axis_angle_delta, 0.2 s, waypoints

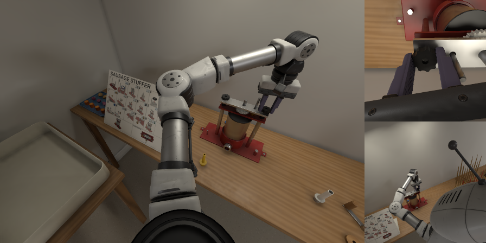R 692 -314 250, 0 0 -100, 30 95 0, 30. Base. Camera 251 1 615, 71 1 -70, 1 -100 0

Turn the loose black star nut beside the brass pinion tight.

position: 0.0 -0.1 0.0; rotation: 0.00 0.00 -1.00 17.5; gripper: 0.0
base: 0.0 0.0 0.0
